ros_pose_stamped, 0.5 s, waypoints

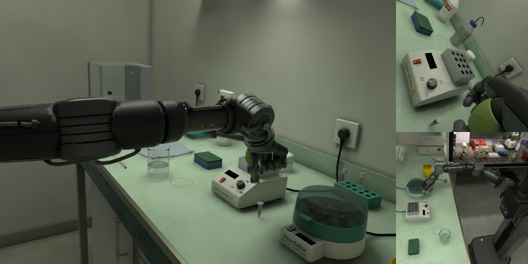R 667 -260 114, 11 -2 -99, 85 52 8, 16, tips 19 29 97, 20 72 98, 6 50 71, -12 46 64, -26 44 58. Camera 148 -805 414, 51 82 -26, 86 -52 5
pose: {position: {x: 0.6669, y: -0.2601, z: 0.1140}, orientation: {x: 0.489, y: 0.871, z: 0.018, w: 0.051}}
gripper: {position: 0.0157}
thumb: {thumb_x: 0.0187, thumb_y: 0.0288, thumb_z: 0.0969}
index: {index_x: 0.0203, index_y: 0.0716, index_z: 0.0975}
middle: {middle_x: 0.0065, middle_y: 0.0500, middle_z: 0.0706}
ring: {ring_x: -0.0123, ring_y: 0.0460, ring_z: 0.0638}
little: {little_x: -0.0262, little_y: 0.0435, little_z: 0.0578}

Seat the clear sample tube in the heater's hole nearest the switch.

pose: {position: {x: 0.6837, y: -0.2617, z: 0.0631}, orientation: {x: 0.484, y: 0.873, z: 0.018, w: 0.058}}
gripper: {position: 0.0161}
thumb: {thumb_x: 0.0186, thumb_y: 0.0286, thumb_z: 0.0970}
index: {index_x: 0.0203, index_y: 0.0718, index_z: 0.0976}
middle: {middle_x: 0.0064, middle_y: 0.0500, middle_z: 0.0707}
ring: {ring_x: -0.0123, ring_y: 0.0460, ring_z: 0.0639}
little: {little_x: -0.0261, little_y: 0.0440, little_z: 0.0574}
